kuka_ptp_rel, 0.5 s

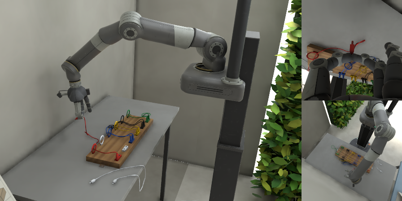R joints -29 72 -31 69 16 67 45, 678 126 137, -14 -5 -99, 36 -93 0, 0, tips 0 -11 158, 30 97 176, 0 7 161, -30 94 176. Torso joints 976. Base. Camera -93 1482 851, 26 -89 -37, -95 -30 6

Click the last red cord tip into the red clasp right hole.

PTP_REL {A1 -2.07, A2 4.78, A3 -2.95, A4 -9.24, A5 3.86, A6 16.57, A7 27.30}
GRIP(0.1)
SET_thumb({thumb_x 0.0, thumb_y 1.3, thumb_z -2.1})
SET_index({index_x 0.0, index_y -0.4, index_z -0.6})
SET_middle({middle_x 0.0, middle_y -3.0, middle_z -3.1})
SET_ring({ring_x 0.0, ring_y 2.0, ring_z -0.1})
